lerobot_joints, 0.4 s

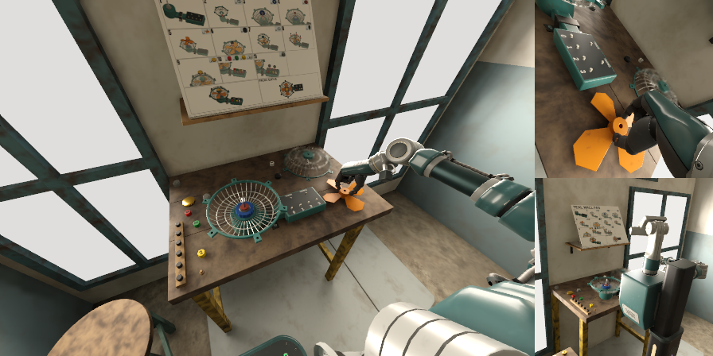R joints 124 95 -131 94 110 -55 -40, 405 -459 30, 1 1 -100, 85 53 1, 16, tips 16 25 124, 16 68 125, 6 44 67, -10 40 60, -21 40 55. Torso joints 563. Base. Head -21 43. Camera 67 -34 499, 71 -26 -66, -36 -93 -2
{"j1.pos": 123.7, "j2.pos": 95.5, "j3.pos": -130.6, "j4.pos": 94.0, "j5.pos": 109.8, "j6.pos": -55.4, "j7.pos": -40.5, "grip.pos": 17, "thumb_x.pos": 16.0, "thumb_y.pos": 25.0, "thumb_z.pos": 124.3, "index_x.pos": 15.5, "index_y.pos": 68.1, "index_z.pos": 125.5, "middle_x.pos": 6.5, "middle_y.pos": 43.6, "middle_z.pos": 67.5, "ring_x.pos": -9.6, "ring_y.pos": 40.2, "ring_z.pos": 59.9, "little_x.pos": -21.2, "little_y.pos": 39.8, "little_z.pos": 54.6, "t1.pos": 562.6, "forward.pos": 0.0, "left.pos": 0.0, "turn_left.pos": 0.0, "pan.pos": -20.8, "tilt.pos": 43.5}

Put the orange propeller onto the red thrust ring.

{"j1.pos": 126.6, "j2.pos": 96.0, "j3.pos": -126.2, "j4.pos": 95.3, "j5.pos": 107.8, "j6.pos": -62.0, "j7.pos": -36.6, "grip.pos": 1, "thumb_x.pos": 16.7, "thumb_y.pos": 41.7, "thumb_z.pos": 120.4, "index_x.pos": 17.8, "index_y.pos": 50.2, "index_z.pos": 120.6, "middle_x.pos": 6.5, "middle_y.pos": 43.6, "middle_z.pos": 64.0, "ring_x.pos": -9.5, "ring_y.pos": 41.2, "ring_z.pos": 56.5, "little_x.pos": -21.2, "little_y.pos": 41.0, "little_z.pos": 52.2, "t1.pos": 562.3, "forward.pos": 0.1, "left.pos": 0.1, "turn_left.pos": 0.0, "pan.pos": -20.8, "tilt.pos": 43.5}
